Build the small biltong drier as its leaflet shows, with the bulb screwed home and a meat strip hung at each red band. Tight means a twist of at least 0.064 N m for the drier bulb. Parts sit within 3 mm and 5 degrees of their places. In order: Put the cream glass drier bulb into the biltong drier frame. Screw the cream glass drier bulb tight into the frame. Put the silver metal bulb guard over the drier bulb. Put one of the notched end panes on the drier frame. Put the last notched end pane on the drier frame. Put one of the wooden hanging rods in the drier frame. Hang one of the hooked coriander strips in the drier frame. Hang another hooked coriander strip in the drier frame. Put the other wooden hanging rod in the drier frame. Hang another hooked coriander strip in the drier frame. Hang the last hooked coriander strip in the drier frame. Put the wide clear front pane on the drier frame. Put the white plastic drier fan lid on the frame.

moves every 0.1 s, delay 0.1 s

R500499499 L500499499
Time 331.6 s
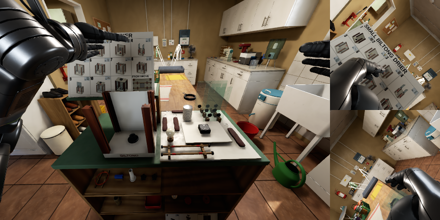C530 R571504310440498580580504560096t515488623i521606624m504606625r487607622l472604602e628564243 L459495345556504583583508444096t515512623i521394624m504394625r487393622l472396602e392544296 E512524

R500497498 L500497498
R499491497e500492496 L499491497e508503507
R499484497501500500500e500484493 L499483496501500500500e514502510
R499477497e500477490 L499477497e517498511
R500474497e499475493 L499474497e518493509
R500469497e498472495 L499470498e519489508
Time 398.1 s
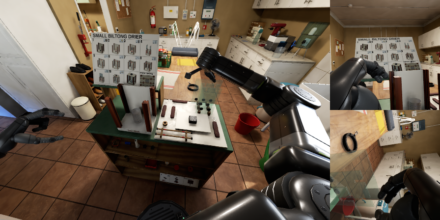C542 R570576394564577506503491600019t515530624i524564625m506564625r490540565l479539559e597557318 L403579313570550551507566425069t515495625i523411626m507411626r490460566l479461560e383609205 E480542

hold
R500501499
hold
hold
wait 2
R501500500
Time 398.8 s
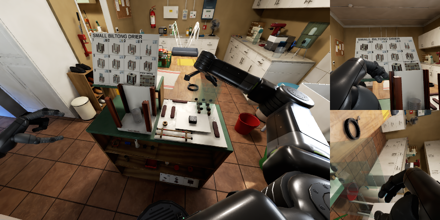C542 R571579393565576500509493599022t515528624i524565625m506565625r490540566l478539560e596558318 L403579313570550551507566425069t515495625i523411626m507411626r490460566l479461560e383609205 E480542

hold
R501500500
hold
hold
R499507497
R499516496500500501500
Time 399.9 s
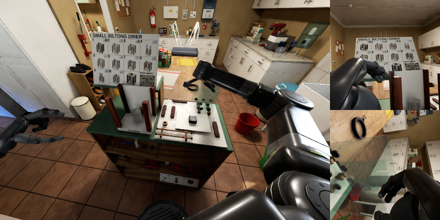C542 R571589393564577500509493599022t515528624i524565625m506565625r490540566l478539560e597560317 L403578313570550551507566425069t515495625i523411626m507411626r490460566l479461560e383609205 E480542

R500503499
hold
R500499499
hold
Rt500506500i500496500m500495500
hold
Ri500496500m500495500
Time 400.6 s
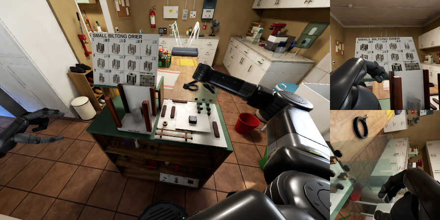C542 R571591393564577500509493599015t515532625i524563625m506562625r490540566l478539560e597561317 L403578313570550551507566425069t515495625i523411626m507411626r490460566l479461560e383609205 E480542

Rt500505500i500496500m500495500
Rt500504500i500496500m500495500
Rt500505500i500495500m500495500
Rt500505500i500495500m500495500
Rt500505500i500495500m500495500
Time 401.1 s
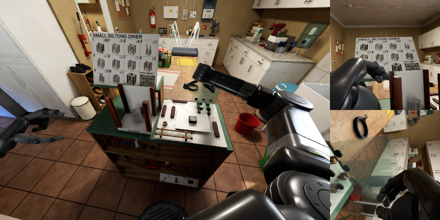C542 R571591393564577500509493599003t515538625i524556625m506555626r490540566l478539560e597561317 L403578313570550551507566425069t515495625i523411626m507411626r490460566l479461560e383609205 E480542

Rt500500499i500495500m500499500
Rt500504499i500498500m500498499
Rt501510497i499498499m500496498r500500499l501500499
Rt501517494i498496497m500493496r500500497l501500497
Rt502519493i498493497m499491496
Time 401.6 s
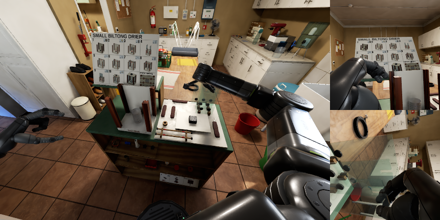C542 R571591393564577500509493599000t515540625i524555626m506554626r490540565l479539559e597561317 L403578313570550551507566425069t515495625i523411626m507411626r490460566l479461560e383609205 E480542

Rm499491495r500500497l501500497
Rt501516494r500500497l501501497
hold
Rr500500497l500500498
Rr500500497l500500498
hold
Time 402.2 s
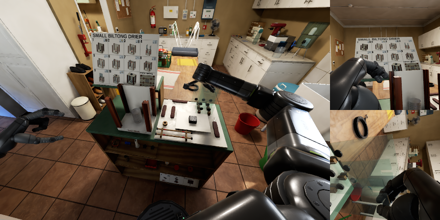C542 R571591393564577500509493599000t515540624i523554625m506554626r490540560l479539554e597561317 L403578313570550551507566425069t515495625i523411626m507411626r490460566l479461560e383609205 E480542

Rr500501497l500501498
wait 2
Rr500501499l500501499
hold
R500494499
R500485499r499502499l500501499
R500473500
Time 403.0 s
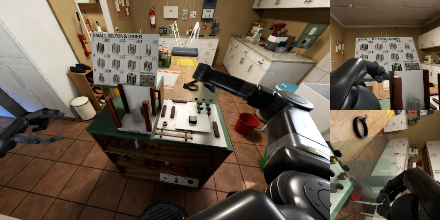C542 R571590393564577500509493599000t515540624i523554625m506554626r490541557l478541551e597561317 L403578313570550551507566425069t515495625i523411626m507411626r490460566l479461560e383609205 E480542

R500464499
R495460498500496500500
R487459496499490501500
R476460494498482501500e501483500
R467460492498475501500
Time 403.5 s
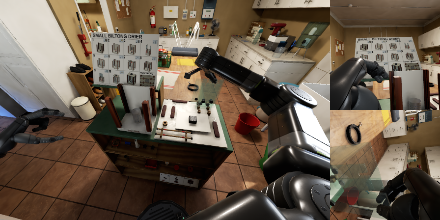C542 R568574392564577504501494600000t515540624i523555626m506554625r490543556l478542551e597557318 L403578313570550551507566425069t515495625i523411626m507411626r490460566l479461560e383609204 E480542

R460459489498471501500
R456459488498469502500
R455461488498470502500
R454463489499471502500
R453465489500473501500
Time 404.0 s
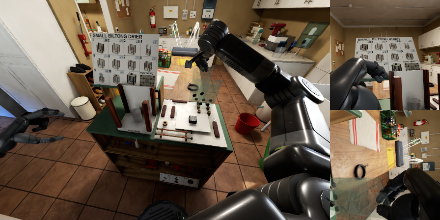C542 R546554389552579532451496587000t515540624i523555626m506554625r490543556l478542551e595549319 L403578313570550551507566425069t515495625i523411626m507411626r490460566l479461560e383609205 E480542

R452466489500474501500
R452467489500475501500
R452468489500477501500e480484509
R450469490500478501500
R450472490501479501500
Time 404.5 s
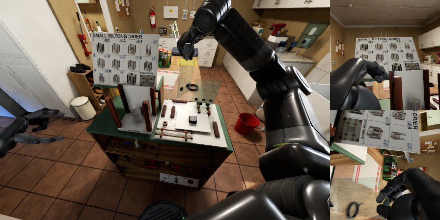C542 R522539385535579550421496561000t515540624i523555626m506554625r490543556l478542551e586542323 L403579313570550551507566425069t515495625i523411626m507411626r490460566l479461560e384609205 E480542

R448474491501480501500
R448475491501482501500
R447476492500483501500
R447478493500485500500i498492497m500492497
R445481493500486500500
